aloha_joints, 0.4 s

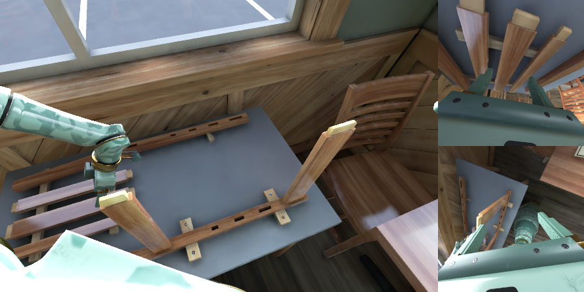R joints 119 66 -98 109 -101 104 -148, 433 -288 1175, 7 27 -96, -35 -90 -28, 110. L joints 88 60 -136 101 -127 85 153, 276 449 816, -40 34 -85, -75 -66 8, 75. Torso joints 380. Base. Head 17 53. Camera 122 22 1408, 57 18 -80, 29 -96 0
[1.544, 1.042, -2.377, 1.760, -2.223, 1.483, 2.673, 0.68, 2.083, 1.156, -1.716, 1.899, -1.755, 1.822, -2.585, 1.00, 0.380, 0.000, 0.000, 0.000, 0.298, 0.926]

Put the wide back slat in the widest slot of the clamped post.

[1.369, 1.010, -2.301, 1.708, -2.443, 1.564, 2.727, 0.68, 2.082, 1.156, -1.716, 1.899, -1.755, 1.820, -2.585, 1.00, 0.381, 0.000, 0.000, 0.000, 0.298, 0.926]
